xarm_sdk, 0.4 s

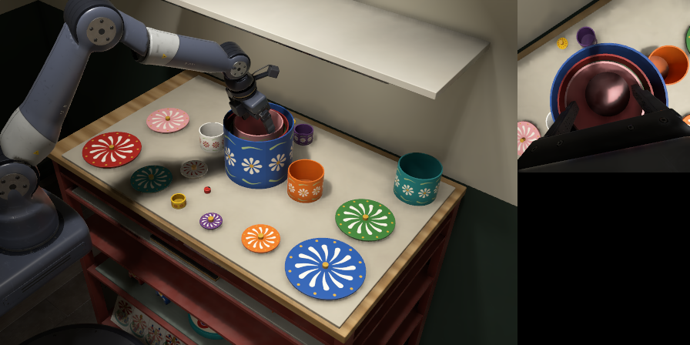R 626 -219 150, 34 -8 -94, -22 -98 0, 100. Base. Camera -367 -1011 1038, 60 48 -64, 62 -78 0
arm.set_servo_cartesian([626.4, -219.2, 150.0, 179.8, -20.3, -12.7])
arm.set_gripper_position(771)
base.move(0.0, 0.0, 0.0)

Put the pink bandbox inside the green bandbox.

arm.set_servo_cartesian([626.2, -219.5, 116.3, 179.8, -20.3, -12.6])
arm.set_gripper_position(791)
